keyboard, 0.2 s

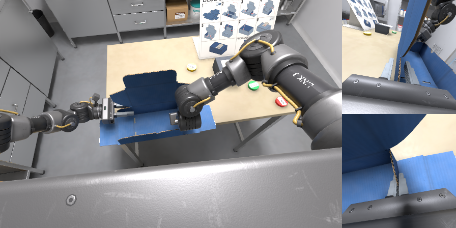R 42 700 347, -9 86 50, 99 0 17, 3. L -182 673 364, 97 17 15, 16 -1 -99, 30. Base. Head -6 63. Camera 1579, 0 89 45, 100 0 0

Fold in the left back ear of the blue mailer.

R> x3 L> a37 r6 s6
